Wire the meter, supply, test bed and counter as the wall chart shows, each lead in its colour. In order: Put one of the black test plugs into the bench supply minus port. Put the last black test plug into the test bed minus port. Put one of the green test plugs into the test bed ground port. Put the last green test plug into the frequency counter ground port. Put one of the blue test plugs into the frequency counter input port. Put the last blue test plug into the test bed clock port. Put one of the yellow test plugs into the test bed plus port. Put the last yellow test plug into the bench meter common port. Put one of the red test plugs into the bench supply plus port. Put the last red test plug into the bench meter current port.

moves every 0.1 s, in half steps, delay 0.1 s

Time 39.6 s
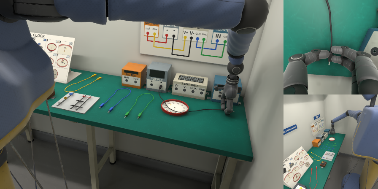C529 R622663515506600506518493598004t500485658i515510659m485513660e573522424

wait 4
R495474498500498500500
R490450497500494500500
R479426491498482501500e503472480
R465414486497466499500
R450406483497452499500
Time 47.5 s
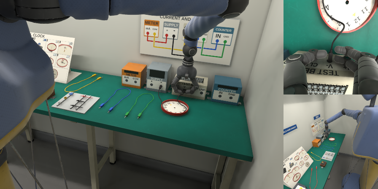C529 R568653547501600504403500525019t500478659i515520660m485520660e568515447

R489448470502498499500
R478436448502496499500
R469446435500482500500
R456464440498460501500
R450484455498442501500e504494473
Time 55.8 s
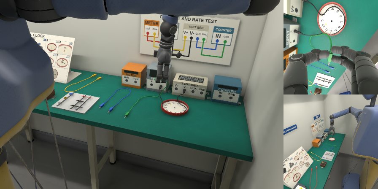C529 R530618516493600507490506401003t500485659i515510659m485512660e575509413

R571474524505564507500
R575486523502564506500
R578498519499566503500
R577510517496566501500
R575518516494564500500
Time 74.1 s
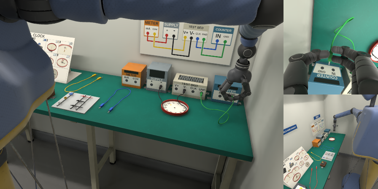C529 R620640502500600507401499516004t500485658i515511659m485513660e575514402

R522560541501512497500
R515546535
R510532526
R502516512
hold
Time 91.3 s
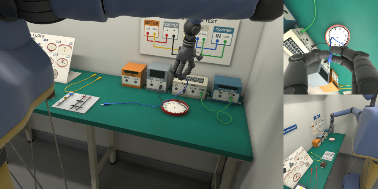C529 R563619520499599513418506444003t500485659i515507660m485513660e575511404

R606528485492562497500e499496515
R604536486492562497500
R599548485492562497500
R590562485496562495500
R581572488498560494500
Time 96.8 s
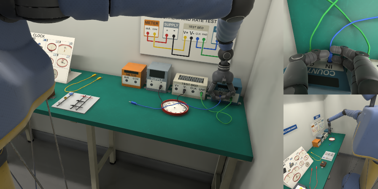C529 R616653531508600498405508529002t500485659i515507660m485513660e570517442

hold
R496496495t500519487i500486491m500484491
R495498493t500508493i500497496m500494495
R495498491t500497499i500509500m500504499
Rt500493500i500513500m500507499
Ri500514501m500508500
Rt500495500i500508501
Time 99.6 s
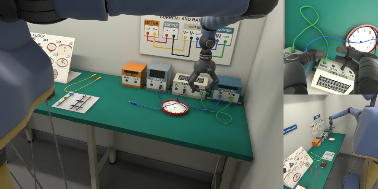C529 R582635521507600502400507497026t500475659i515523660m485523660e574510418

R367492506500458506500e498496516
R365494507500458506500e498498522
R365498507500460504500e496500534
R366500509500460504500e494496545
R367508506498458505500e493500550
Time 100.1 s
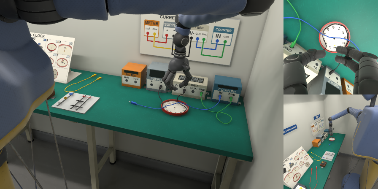C529 R545634523503600504410505458026t500475659i515523660m485523660e574509424

R367512506500458504500e490502557
R369518505500460504500e486506565
R376524505500462504500e484506570
R386530505498464505500e481510574
R401530504500466504500e481510567
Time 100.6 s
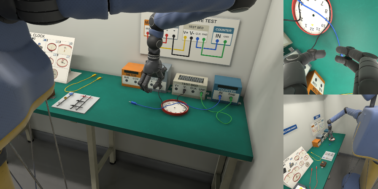C529 R512640525499600504430502428026t500475659i515523660m485523660e570509443

R415528503500472504500
R430520503500478504500
R444518500499482503500
R463512499500488500500
hold
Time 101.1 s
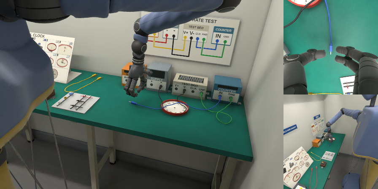C529 R496647526497600502446500416026t500475659i515523660m485523660e566512456

hold
R499496498501500502500
R497496499
hold
hold
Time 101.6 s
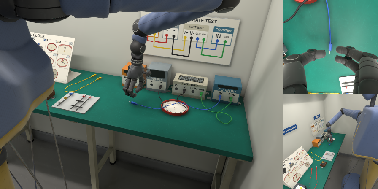C529 R495647526497600503446500416026t500475659i515523660m485523660e566512455

R497500499t500502500i500499500m500499500
R499520498
R501542497500498500500
R503560497e495528510
R504562499e494526513
R501552497
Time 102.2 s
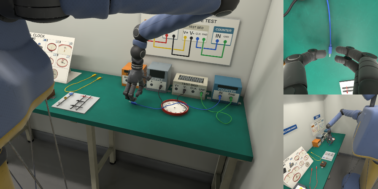C529 R496655526496600502447500415023t500477659i515522660m485522660e565516457

R499534498
R499516496
hold
Rt500503500i500497501m500496500
Rt500504500i500496501m500495500
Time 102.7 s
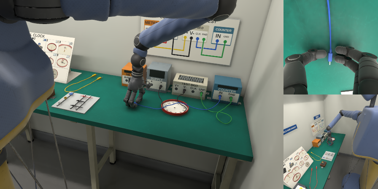C529 R496663526497600502447500415023t500477658i515522659m485522660e564520459

Rt500504500m500495500
Rt500504500i500495500m500495500
Rt500503500i500495500m500495500
Rt500503500i500495500m500495500
Rt500503500i500496500m500495500
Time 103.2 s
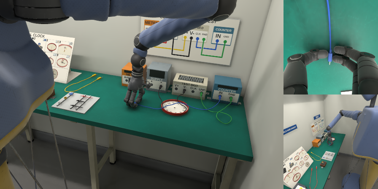C529 R496663526497600502447500415011t500482659i515516660m485515660e564520459

Rt500499500i500496501m500500499
Ri500496501m500501500
Ri500495501
Ri500495500
Ri500495500
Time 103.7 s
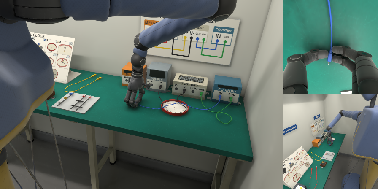C529 R496663526497600502447500415009t500481659i515512660m485514660e564520459

R498500501t500505498i500498498m500497498
Rt500513493i500492495m500490495
Rt500519488i500487491m500485491
Rt500520488i500485491m500483491
Ri500485491m500483491
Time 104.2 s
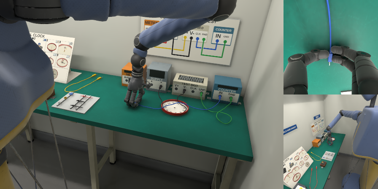C529 R496664526497600502447500415004t500484657i515510659m485513659e564520459

Ri500485492
Ri500484492
Rt500519487
hold
hold
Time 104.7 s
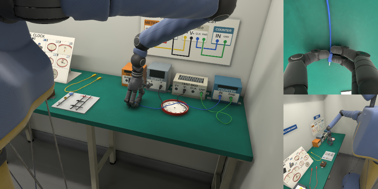C529 R496664526496600502447500415003t500485658i515509659m485513660e564520459

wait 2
R499476498
R503452497500502500500
R514430491500510500500
R527418481500518500500e519462448
R544402475498526501500
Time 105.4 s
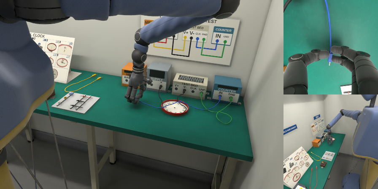C529 R499653525496600503443500418003t500485658i515509659m485513660e567514451

R554396468498530501500
R562394466498534501500
R568392465501534502500
R570396465505534507500
R572404464510534509500
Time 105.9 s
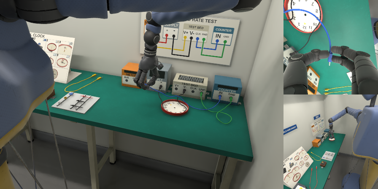C529 R515626516495600505422500437003t500485658i515509659m485513660e574508422

R580412463512534510500
R589420464514534509500
R600436466512534508500
R609450467509534507500
R619470469504534505500
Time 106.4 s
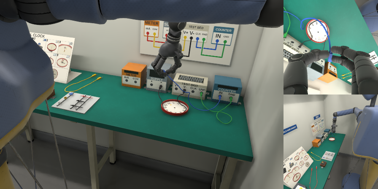C529 R538607507490598519407497463003t500485658i515509659m485513660e574513385

R625490474500534504500e488522440
R619520486492536501500
R608548502485536499500
R579578521480536497500
R550602534475536497500e513476613
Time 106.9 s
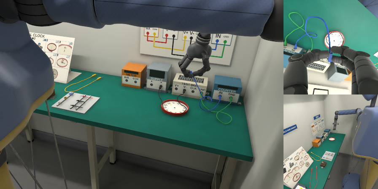C529 R569611504492598516400492495003t500485658i515509659m485513660e574514386

R524614545479534495500
R506614549486534497500e504488616
R497608548495530498500e499500599
R496590551499522498500
R493574550501514497500
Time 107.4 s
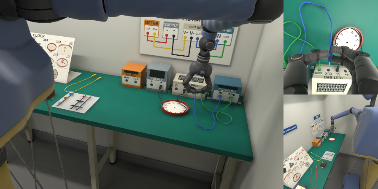C529 R574637514494600504403493523003t500485658i515509659m485513660e575512409

R493558550
R497544542
R499532530502500499500
R498518516
R496504506
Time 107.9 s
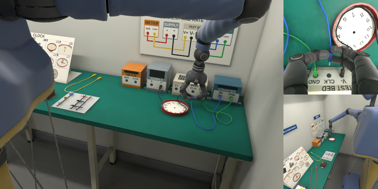C529 R574653526495600504405494529003t500485658i515509659m485513660e574515426

R497498499
hold
hold
hold
R503494518
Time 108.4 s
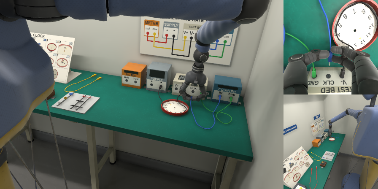C529 R574654527495600505404494529003t500485658i515509659m485513660e573515427

R510490537498500501500
R512492547
R511496541497500499500
R508496531e489494549
R507494523
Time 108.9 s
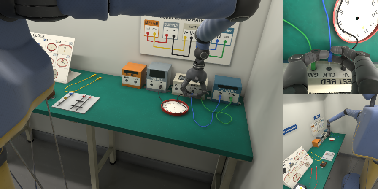C529 R577654536495600503405494529003t500485658i515509659m485513660e572516436

R506494521
R505498519
R502500512
R501498513
hold
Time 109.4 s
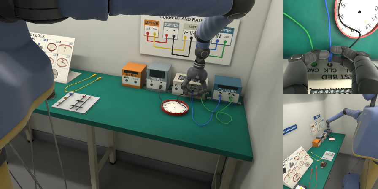C529 R578653539495600504405494529003t500485658i515509659m485513660e570515441

hold
R496498500
R491498488
R490500485
R490498485
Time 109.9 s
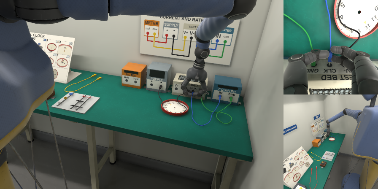C529 R578653539495600504405494529003t500484658i515509659m485512660e571515439

hold
hold
R497498503t500520487i500484490m500482490
R502498510
R503496514
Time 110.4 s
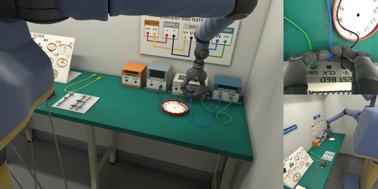C529 R577654537495600504404494529003t500485658i515509659m485512660e571515439

R501498515
R501500513
R502502512
hold
hold
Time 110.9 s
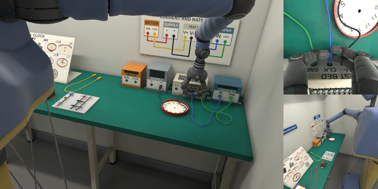C529 R578653540494600504405493529003t500485658i515509659m485512660e570515441

hold
R497500497
R493500488
R492500484
R491500482
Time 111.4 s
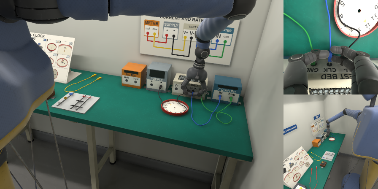C529 R578653539494600504405493529003t500484658i515509659m485512660e571515439

hold
R493498494
R497498503
R500498511
R501498515
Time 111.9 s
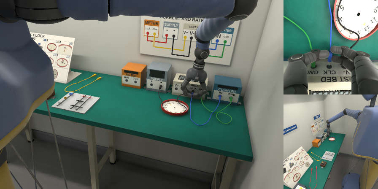C529 R578654538495600504405494529003t500484658i515508659m485512660e571515439

R501500515
R501500513
R501502515e493500531
R501502515
R502502512
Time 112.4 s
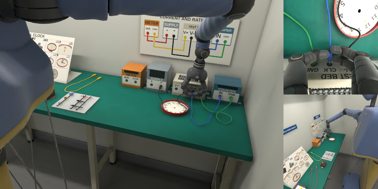C529 R578653540494600504405493529003t500484658i515508659m485512660e570514442

hold
hold
R500498506
R499496503
R499494503
R500494504
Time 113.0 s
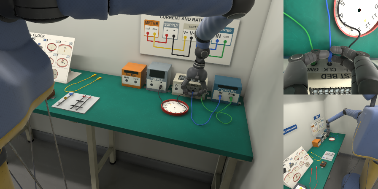C529 R578653540494600504405494530003t500484658i515508659m485512660e570514441

R502494510
R501494515
hold
hold
Rt500521486i500484491
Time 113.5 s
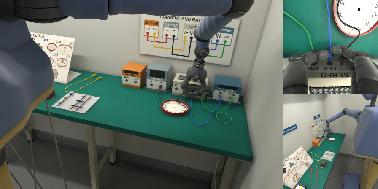C529 R578653540495600503405494530003t500485659i515508659m485512661e570514442

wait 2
R501496508500498496500
R500496506499498492500
R502496510
R503496514
hold
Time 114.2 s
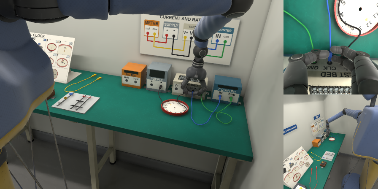C529 R579653541498600503404497529003t500485659i515508659m485512661e570514443

hold
R501498508
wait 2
R502498512
R504498516
R504498522
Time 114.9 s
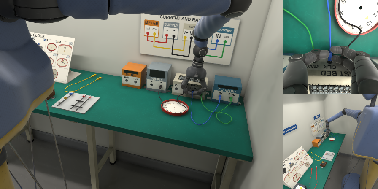C529 R579653542498600502404498529003t500485659i515508659m485512661e569514444

R507498529
R509498535
R510498537
R510498537
R508498533
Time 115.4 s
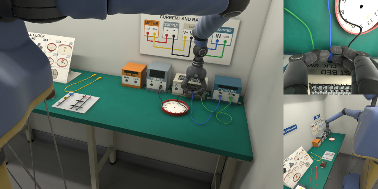C529 R579653542499600502404498529003t500485659i515509660m485513661e569515447

R505498519
R501498508
R500498506
hold
hold
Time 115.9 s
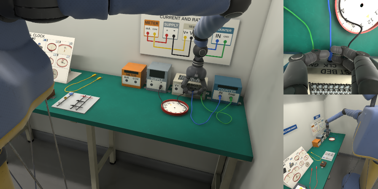C529 R579653543499600503404498529003t500485659i515509660m485513661e569515445

hold
R499498509
hold
R502498516
R506498526
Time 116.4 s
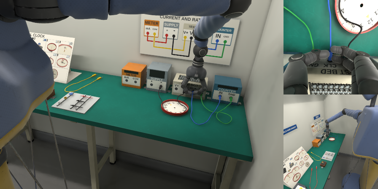C529 R579653543498600502404498529003t500485659i515509660m485513661e569515445

R507498536
R509498541
R511498541
R510498531t500521485i500482489m500480488
R504498516e496496517
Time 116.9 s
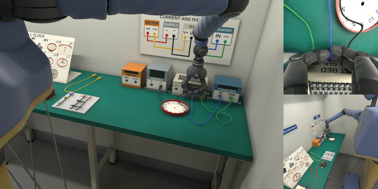C529 R580653544499600503404498528003t500485659i515509660m485513661e569515447

R498498501
R497498499
hold
R497498503
hold
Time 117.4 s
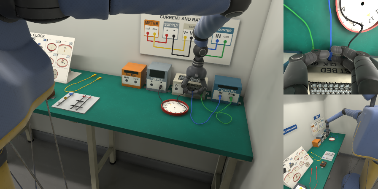C529 R580653544499600503404498528003t500485659i515509660m485512661e569514445

hold
R496498500
R494498496
R495498493
hold
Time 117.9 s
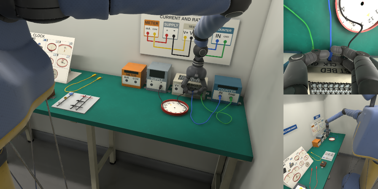C529 R579653544498600503404497529003t500485659i515509660m485512661e569514445

hold
R497494497500500500500
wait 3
R497496497t500521486i500483490m500481489
R496498495t500512492i500492494m500490493
R495498493497502499500t500500498i500505498m500502497
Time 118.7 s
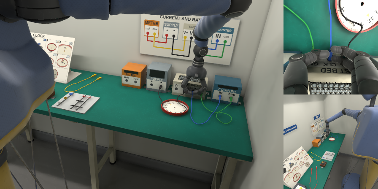C529 R579653544498600503404497528003t500485659i515509660m485512662e569514444

Rt500493500i500511499m500507498
Rt500493500i500512500m500508498
Rt500493500m500508500
Rt500495500i500503501
Rm500501501
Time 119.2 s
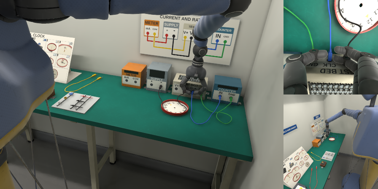C529 R579652543499600502404498529019t500479658i515521660m485521659e569514445

hold
Rm500499501
Rm500499500
Rm500499500
Rm500499500
Rt500499502
hold
R499500498501500502500
R498494494t500495501i500503500m500504500
R498474490503500501500
R491452478t500495501i500503500
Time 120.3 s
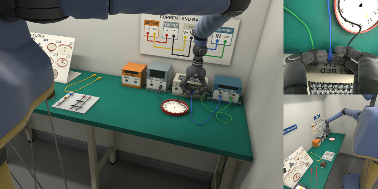C529 R579652543499600502404498529021t500477659i515520660m485520660e569514445

R475436458t500499500
R450436453t500502499
R415448475500502500500e504484477
R384462506498504501500e498486516
R370476531498506501500e490490547
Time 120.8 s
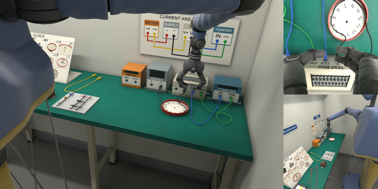C529 R569639535499600504405498530027t500474659i515523660m485524660e572509432

R369486538498506501500e486496559
R369486539500506500500e480498570
R369486538500506500500e479498573
R369486538500508500500e473498581
R369490538e470500584
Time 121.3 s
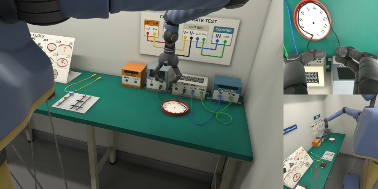C529 R536635544500600504406499535026t500475659i515523660m485524660e569507446

R369494538499506503500e463502589
R371496539501506502500e461502588
R369496539500506500500e456504592
R369496539500506500500e449506595
R369500544500506500500e443508597
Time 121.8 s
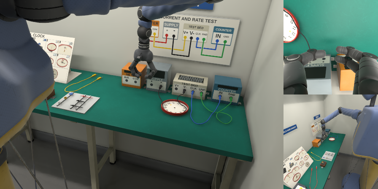C529 R503634555501600504409499541026t500475659i515523660m485524660e559506470

R375502548500506500500e440512594
R380502555500506500500e433514594
R383510558500506500500e423518596
R387512567502506499500e418516594
R391516574502506499500
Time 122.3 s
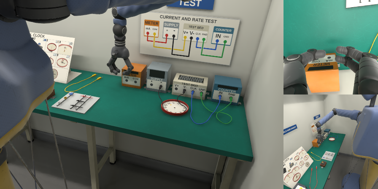C529 R470635569502600503411500546026t500475659i515523660m485524660e540509497

R399520582502506499500
R404522586502506499500e403526582
R415524584502506499500e404526573
R423522579502506499500
R437520569
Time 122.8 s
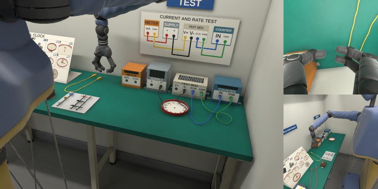C529 R445642591502600503414501551026t500475659i515523660m485524660e515514520

R448516559503504501500
R459512544e447516529
R469506531502502499500
R484500515
R494500502
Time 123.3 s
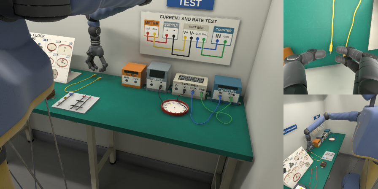C529 R432646605502600503416501554026t500475659i515523660m485524660e498518530

hold
hold
hold
R499512498502502499500t500502500i500499500m500498500
R500530496t500502499i500498499m500498499
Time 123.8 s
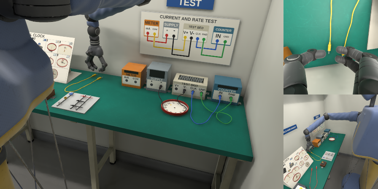C529 R431647606503600503416500554026t500475659i515523660m485524660e497519530

R500546494501504502500t500499500i500499500m500499500
R500550494501504502500t500501500
R502548493502504499500
R500542496t500501500
R497532499
